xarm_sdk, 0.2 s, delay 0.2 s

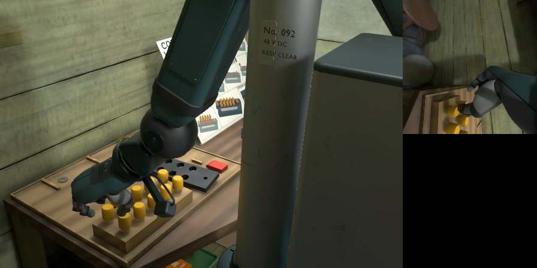R 8 494 97, 37 30 -88, -64 77 -1, 21, tips 15 21 124, 15 72 125, 6 43 74. Base. Camera -351 44 515, 73 52 -44, 58 -82 1
arm.set_servo_cartesian([7.9, 494.1, 96.8, -179.6, 28.5, -140.0])
arm.set_gripper_position(190)
arm.move_thumb(15.4, 21.3, 124.4)
arm.move_index(15.1, 72.1, 125.3)
arm.move_middle(6.4, 43.4, 74.1)
base.move(0.0, 0.0, 0.0)

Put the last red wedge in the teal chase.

arm.set_servo_cartesian([8.7, 494.2, 96.8, -179.6, 28.5, -140.1])
arm.move_thumb(15.5, 21.3, 124.4)
arm.move_index(15.7, 71.9, 125.3)
arm.move_middle(6.1, 43.5, 74.7)
base.move(49.4, -0.1, -0.3)
